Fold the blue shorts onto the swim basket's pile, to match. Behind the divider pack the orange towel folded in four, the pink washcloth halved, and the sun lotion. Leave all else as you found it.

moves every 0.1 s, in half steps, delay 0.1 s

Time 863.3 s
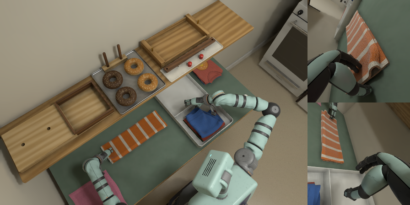C564 R557818401482597517403479514050t512508605i518570606m503571605e660786376 L427863339491597522436511424041t512488605i518432606m504437606e457829255

Lt501495500i500505500
Li500505500
Lt501498499i500502499m500502499
Lt501492499i500507499m500505499
L499502498498500501500t501484497i500512498m500508498
Lt502479495i500516497m500509498
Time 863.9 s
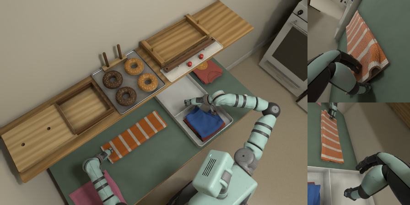C564 R557818401482597517403479514050t512508605i518570606m503571605e660786376 L427863339491597522436511424033t513482604i518434605m504440605e457829255

Li500515497m500508498
Li500513498m500506499
Lt500493498i500511498m500506499
Lt500494498i500511497
L498502494t501493498i499512497m500506499
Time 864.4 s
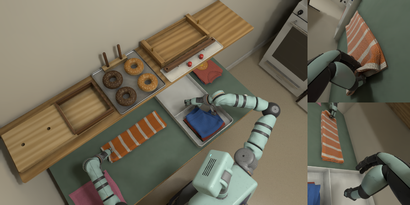C564 R558818401482597517403479514050t512508605i518570606m503571605e660786376 L427863339491597521435510424005t514465600i518445604m504449604e457829256

Lt501492497m500507498
Li499511497
Lt501491497i500511497m500507498
Li500511497
Lt501490496i500512496m501508497
Lt501489496m501508497
L498500494i500512496
L501490496500500500500
L501480497502500499500i500512496m500509497
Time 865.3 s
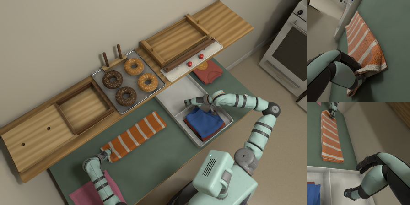C564 R557818401482597517403479514050t512508605i518570606m503571605e660786376 L427862339491597521435510424002t513464602i518449604m504451605e456829255

L504472499504500499500t501488495i499512496
L506468498504500499500m500509497
L506466500
L506470500504500501500t501486494i500512495m501509496
L504482499
